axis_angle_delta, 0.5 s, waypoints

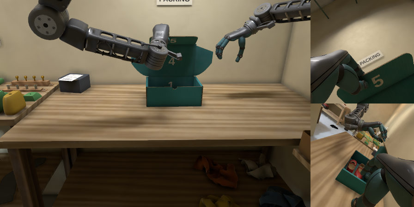R 374 -213 203, -1 18 -98, -2 98 18, 63, tips 15 8 124, 21 85 125, 4 85 125, -12 86 121. L 396 61 284, 94 -16 -31, -31 1 -95, 0, tips 16 -39 123, 21 -51 126, 5 -51 124, -13 -51 122. Base. Camera -640 119 397, 93 -1 -37, -1 -100 0

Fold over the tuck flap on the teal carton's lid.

right position: 0.0 0.1 0.0; gripper: 6.5; thumb: 0.0 -0.3 0.0; index: 0.0 0.3 0.0; middle: 0.0 0.3 0.0; ring: 0.0 0.3 0.0
left position: -0.4 0.0 -1.2; rotation: -0.01 -1.00 0.00 6.6; thumb: 0.2 -2.7 -1.3; index: -0.3 2.1 -1.0; middle: 0.0 0.7 -0.3; ring: 0.1 0.7 -0.3
base: 0.0 0.0 0.0
